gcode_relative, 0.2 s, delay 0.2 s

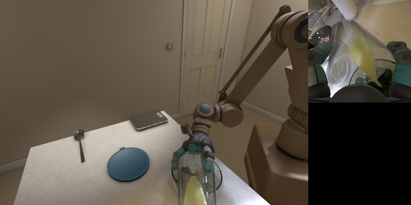R 447 338 152, 1 89 -45, 50 -39 -77, 114, tips 0 -66 120, 57 33 120, -61 35 120. Camera 442 723 582, 30 -84 -45, -95 -32 -3

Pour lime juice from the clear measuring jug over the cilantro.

G91 G1 X0.0 Y0.0 Z0.0 A0.0 B0.0 C0.0 S99.8
